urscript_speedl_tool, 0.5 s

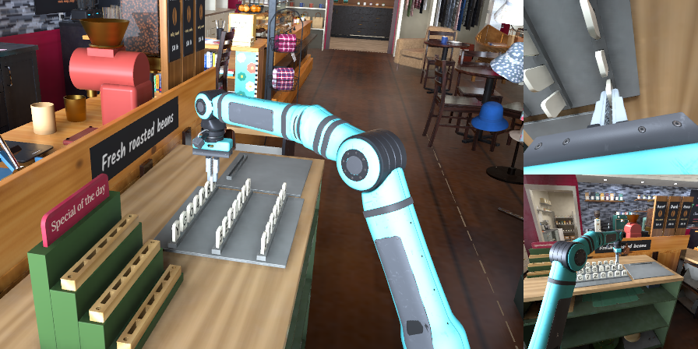R -123 565 1412, 1 100 0, -98 1 19, 7. Base. Camera 624, 2 36 93, 100 -5 0

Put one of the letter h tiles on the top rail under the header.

speedl(in_tool([0.021, 0.001, -0.138, 0.00, 0.00, 0.00]), a=5)
rq_move(255)
set_base([0.000, 0.000, 0.000])
